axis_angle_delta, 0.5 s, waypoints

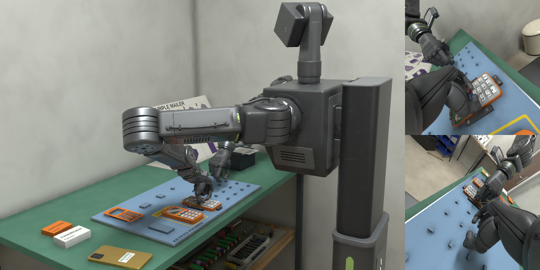R 387 -66 44, 0 0 -100, -1 100 0, 9, tips 15 24 91, 15 55 92, 6 36 62, -8 34 56, -18 33 50. L 365 81 24, -2 0 -100, -3 100 0, 5, tips 15 -27 90, 15 -53 92, 5 -36 60, -9 -35 53, -19 -34 48. Base. Camera -352 1107 545, 56 -80 -23, -82 -57 -3

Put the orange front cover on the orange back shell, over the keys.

right position: 0.0 0.0 0.0; rotation: -0.78 0.63 0.07 0.1; gripper: 1.0; thumb: 0.0 -0.1 0.0; middle: 0.0 0.0 0.0; ring: 0.0 0.0 0.0; little: 0.0 0.0 -0.1
left position: 0.6 0.7 1.5; gripper: 1.5; thumb: -0.1 0.9 0.0; index: -0.1 -0.8 -0.1; middle: 0.0 0.0 0.2; ring: 0.0 0.0 0.2; little: 0.0 0.0 0.1
base: 0.0 0.0 0.0
